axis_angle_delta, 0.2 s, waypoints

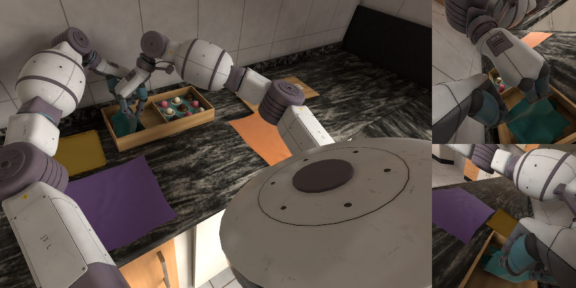R 850 72 104, 0 0 -100, -8 100 0, 0, tips 23 49 151, 26 68 153, 9 55 79. L 946 84 107, 1 0 -100, -7 100 0, 0, tips 21 -47 154, 25 -66 155, 9 -56 79. Base. Camera 102 182 662, 61 -38 -70, -47 -88 7

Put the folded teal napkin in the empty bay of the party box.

right position: 0.1 -1.3 -1.3; rotation: -0.41 0.80 0.45 0.1; thumb: 0.1 1.1 -0.4; index: 0.1 -0.9 -0.3; middle: 0.0 0.0 0.0
left position: 0.0 -1.2 -1.3; rotation: -0.37 -0.91 -0.16 0.1; thumb: 0.2 -2.2 -0.8; index: 0.3 2.1 -0.8; middle: 0.0 0.0 0.0
base: 0.0 0.0 0.0
